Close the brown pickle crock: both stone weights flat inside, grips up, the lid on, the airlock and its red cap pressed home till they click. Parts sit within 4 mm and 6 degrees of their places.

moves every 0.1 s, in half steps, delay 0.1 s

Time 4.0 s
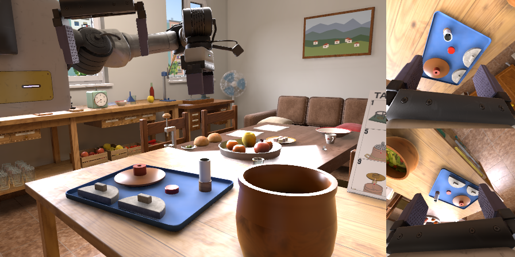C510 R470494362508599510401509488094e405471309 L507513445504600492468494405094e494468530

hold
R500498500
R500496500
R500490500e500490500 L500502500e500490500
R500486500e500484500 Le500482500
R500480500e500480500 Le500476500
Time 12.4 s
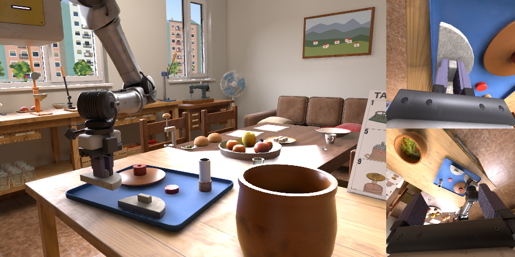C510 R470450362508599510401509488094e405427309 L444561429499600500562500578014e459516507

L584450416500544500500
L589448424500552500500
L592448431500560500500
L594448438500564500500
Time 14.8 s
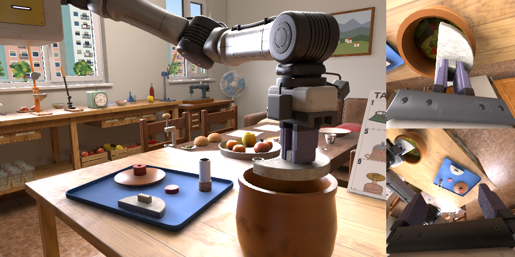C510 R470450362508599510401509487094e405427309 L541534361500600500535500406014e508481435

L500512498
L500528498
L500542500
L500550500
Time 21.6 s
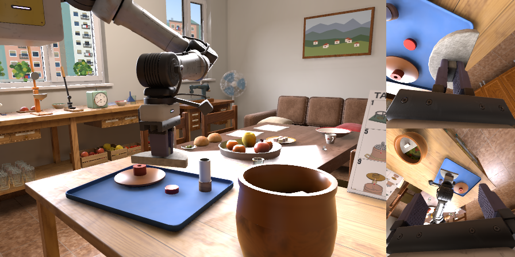C510 R470450362508599510401509488094e405427309 L487540406499600501471500404014e507487484

L594456438500460500500
L599464436500460498500
L599472434500460498500
L601480435498458498500
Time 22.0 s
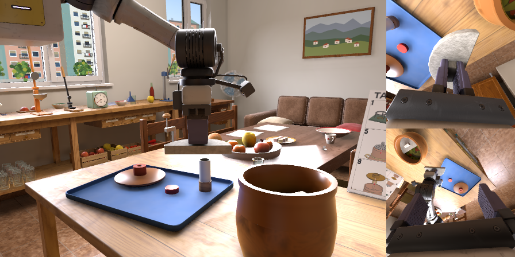C510 R470450362508599510401509488094e405427309 L508533392499600501500501400014e510485473

L601488435498460500500
L599496436500462500500
L588504441500468498500
L574512452500476498500
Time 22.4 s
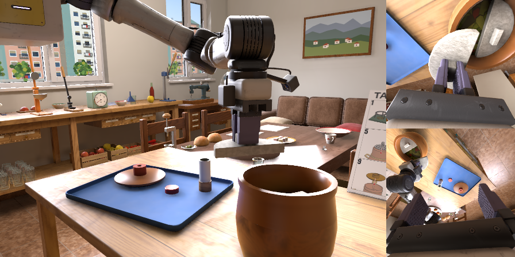C510 R470450362508599510401509488094e405427309 L528532379499600500528501404014e511484458

L552516469500484498500
L532514479
L514508490498498498500
hold
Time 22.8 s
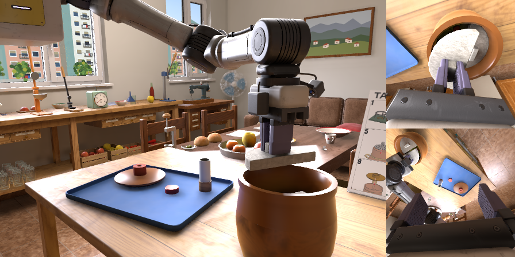C510 R470450362508599510401509487094e405427309 L536535373499600500535500406014e510484451

hold
hold
L502512498
L502528500
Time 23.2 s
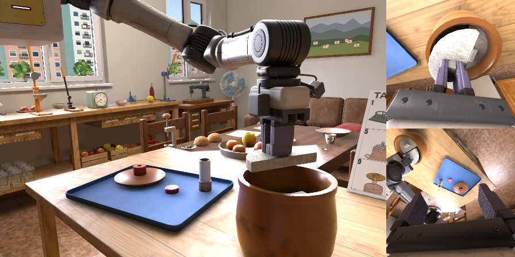C510 R470450362508599510401509488094e405427309 L536536374500600500535500406014e510484451

L500544500
L500552500
L500550500
L500546502
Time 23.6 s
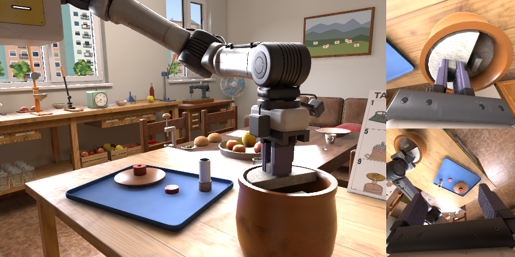C510 R470450362508599510401509488094e405427309 L536546374500600500535500406014e507488449

L500536500
L500528498
L500516498
hold
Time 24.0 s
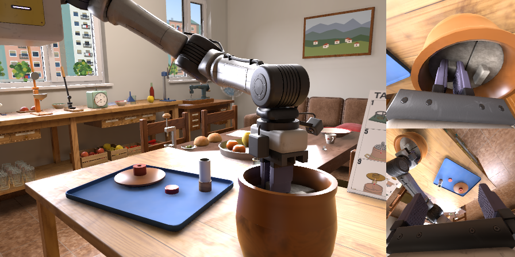C510 R470450362508599510401509488094e405427309 L536553374500600500535500406014e506490448

hold
L500502502502500500512
hold
hold
hold
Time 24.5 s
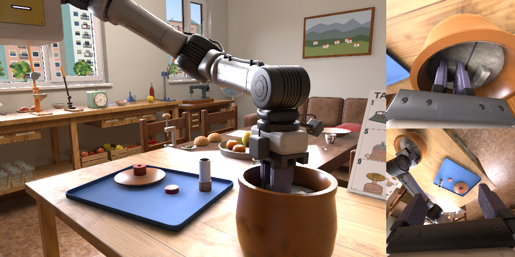C510 R470450362508599510401509487094e405427309 L536553374500600501535501406023e506490447

hold
hold
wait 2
L500486498
L500470498
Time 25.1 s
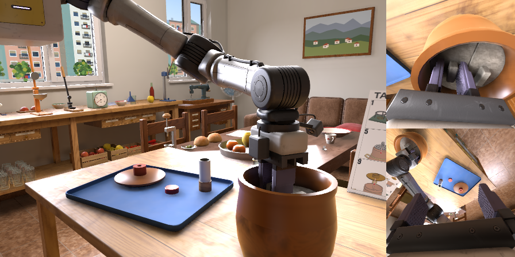C510 R470450362508599510401509488094e405427309 L536552374500600501535501406026e506490448

L502450498
L502440502501500496500
L498442510505500483500
L490456523512500468536
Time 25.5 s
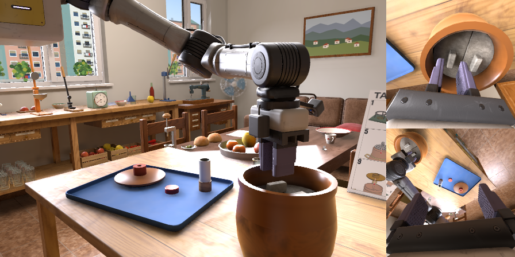C510 R470450362508599510401509488094e405427309 L536540374505600502535500406026e509486451

L473468548516502458500
L456476573516506456500
L442490595515508462500
L432502606512508468500
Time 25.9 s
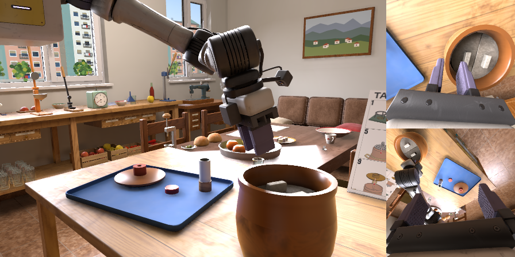C510 R470450362508599510401509487094e405427309 L528535388535593512531500405033e510485465

L430516609509506475500
L430524609507508481500
L434530610507508485500
L434536610504508487500
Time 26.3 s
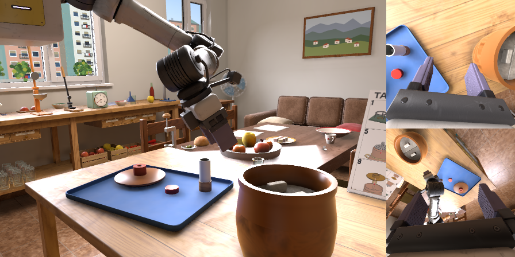C510 R470450362508599510401509488094e405427309 L513539412550585514526500403062e508485484

L434542608504508491500
L434544606503508492500
L431544603501506494500
L425542598501506496500
